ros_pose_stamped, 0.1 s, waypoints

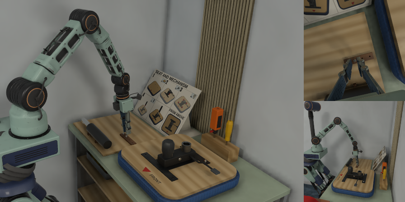R 551 83 777, 15 -2 -99, -13 -99 0, 20. Base. Camera -390 -1142 1563, 62 69 -37, 76 -65 6
pose: {position: {x: 0.5507, y: 0.0827, z: 0.7775}, orientation: {x: 0.995, y: -0.067, z: 0.078, w: 0.006}}
gripper: {position: 0.0200}
base: {forward: 0.0000, left: 0.0000, turn_left: 0.000}

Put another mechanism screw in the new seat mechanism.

pose: {position: {x: 0.5492, y: 0.0840, z: 0.7675}, orientation: {x: 0.995, y: -0.067, z: 0.080, w: 0.006}}
base: {forward: -0.0003, left: 0.0001, turn_left: 0.000}
